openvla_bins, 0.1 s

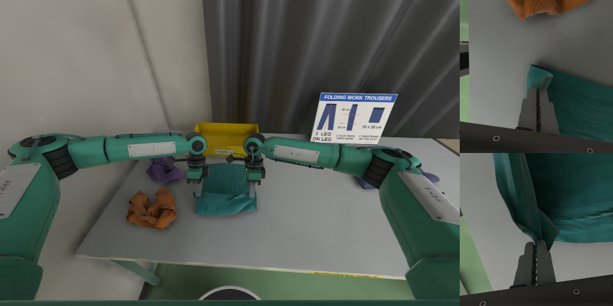R 87 163 626, -1 94 35, 4 -35 94, 3. L -127 159 623, -2 94 35, 6 -35 94, 2. Base. Head 0 42. Camera 632, 0 -74 -67

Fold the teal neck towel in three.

128 127 135 122 128 128 0 128 126 135 123 128 128 0 128 128 128 128 128
